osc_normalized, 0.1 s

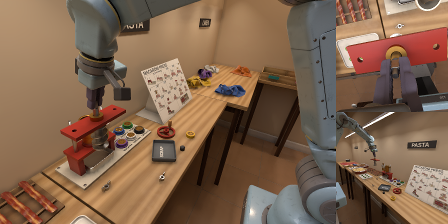R 581 129 335, 27 -1 -96, -1 -100 0, 9. Base. Camera 266 385 528, 38 -79 -48, -88 -46 7

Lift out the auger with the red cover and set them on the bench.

[-0.094, -0.004, -0.074, 0.000, 0.000, 0.000, 1.00, 0.000, 0.000, 0.000]
